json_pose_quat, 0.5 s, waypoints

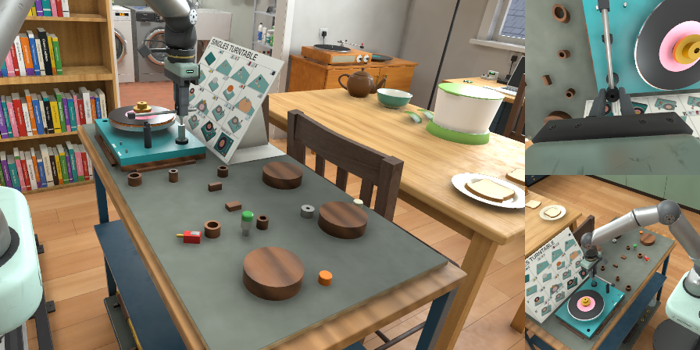R 510 304 944, 0 -1 -100, 0 100 -1, 23. Base. Camera 155 -609 1249, 51 74 -44, 85 -53 8
{"arm": {"position": [0.510, 0.304, 0.944], "rotation": [0.000, 0.001, -1.000, 0.003], "gripper": 0.023}, "base": [0.000, 0.000, 0.000]}

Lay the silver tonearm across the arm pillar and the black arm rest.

{"arm": {"position": [0.510, 0.303, 0.925], "rotation": [0.000, 0.006, -1.000, 0.003], "gripper": 0.000}}
